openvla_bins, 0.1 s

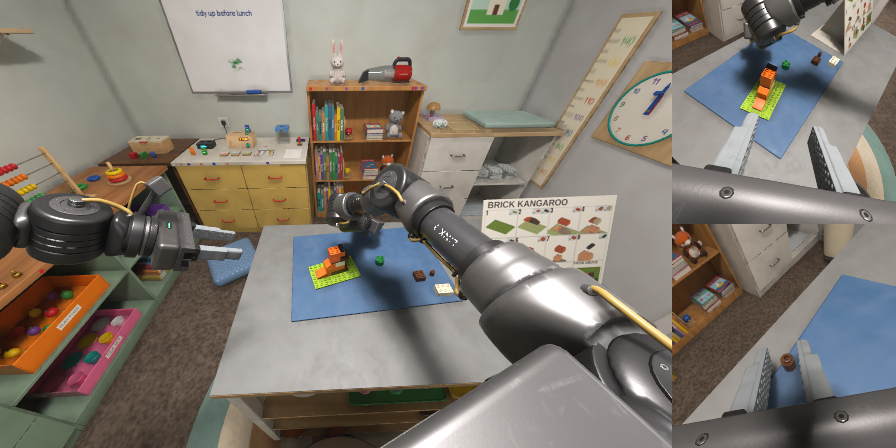R 165 -4 897, 55 3 84, 75 42 -51, 26. L -209 41 446, 70 17 70, 53 53 -66, 50. Base. Camera 1413, 0 -77 -64

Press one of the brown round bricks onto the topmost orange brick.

128 128 128 128 128 128 61 128 128 128 128 128 128 115 128 128 128
